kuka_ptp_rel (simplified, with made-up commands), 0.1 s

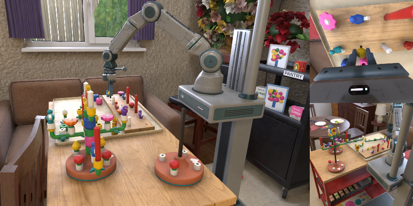R joints 33 50 -5 90 7 40 -46, 514 -342 72, 1 0 -100, -6 100 0, 28. Torso joints 590. Base. Camera 741 1062 493, -33 -89 -32, -94 33 4

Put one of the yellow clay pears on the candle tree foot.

PTP_REL {A1 -1.14, A2 -2.51, A3 -0.17, A4 2.00, A5 -0.16, A6 0.51, A7 1.00}
GRIP(0.3)
